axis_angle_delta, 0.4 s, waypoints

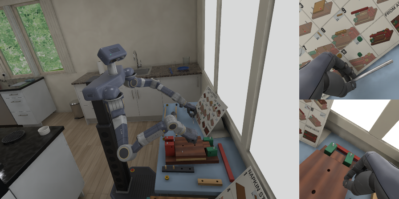R 533 -241 168, -3 25 -97, 99 12 0, 0, tips 15 39 125, 17 51 126, 6 43 73, -10 40 64, -21 40 58. L 592 222 57, 10 0 -99, -99 -6 -10, 3, tips 15 -36 125, 24 -53 126, 6 -54 125, -10 -43 56, -22 -42 51. Base. Camera 477 -1086 887, -17 89 -43, 98 12 -13

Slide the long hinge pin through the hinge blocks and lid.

right position: 0.0 -0.9 -0.2; rotation: 1.00 0.02 -0.02 0.4; gripper: 0.0; thumb: 0.0 0.2 0.0; index: 0.0 -0.2 0.0; middle: 0.0 0.0 0.0; ring: 0.0 0.0 0.0; little: 0.0 0.0 0.0
left position: 0.0 -0.8 0.2; rotation: 1.00 -0.06 -0.07 0.4; gripper: 0.0; thumb: 0.3 -1.7 -0.5; index: -0.3 0.9 -0.3; middle: -0.1 0.6 -0.3; ring: 0.0 0.0 0.0; little: 0.0 0.0 0.0
base: -0.4 -8.0 -0.9
